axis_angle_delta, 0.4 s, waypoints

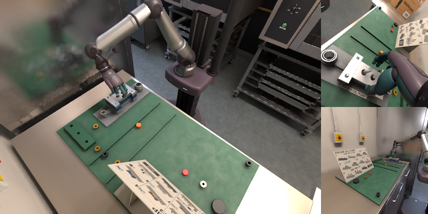R 504 -119 127, -3 -5 -100, 0 100 -5, 63, tips 15 7 124, 24 85 125, 7 85 125, -10 40 66, -21 39 60. Base. Camera 849 449 817, -47 -38 -79, -65 76 2

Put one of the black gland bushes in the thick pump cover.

position: 6.2 4.3 0.5; rotation: 0.06 0.12 -0.99 0.5; gripper: 3.7; thumb: 0.1 2.0 -0.2; index: -0.1 -1.3 -0.1; middle: 0.0 -1.2 -0.2; ring: -0.1 0.0 -0.1; little: 0.0 0.0 -0.1
base: 0.0 0.0 0.0
